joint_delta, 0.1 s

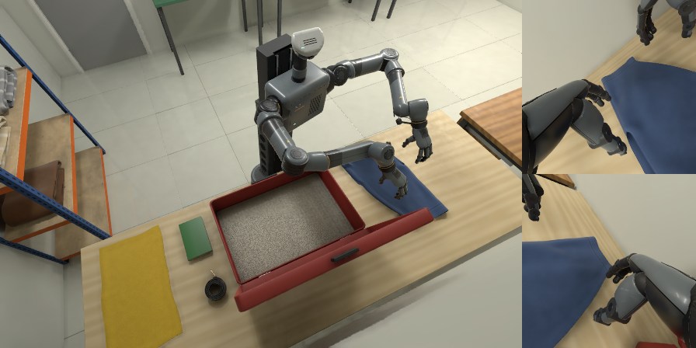R joints 87 38 -82 96 58 -64 70, 634 60 133, 0 0 -100, 96 27 0, 67, tips 17 5 124, 27 89 125, 6 88 125, -16 89 121. L joints 38 88 -38 122 68 -56 39, 576 288 136, 0 -1 -100, -98 21 0, 85, tips 16 4 124, 28 -97 125, 6 -97 125, -17 -97 121. Torso joints 569. Base. Camera 769 -711 1172, -45 29 -85, 60 80 -4

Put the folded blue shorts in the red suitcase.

R495483488519463445599507t500495500i501504500m500505500r499505500 L516448477461471497482502t500501500i500499500m500499500r500499500 B500500500
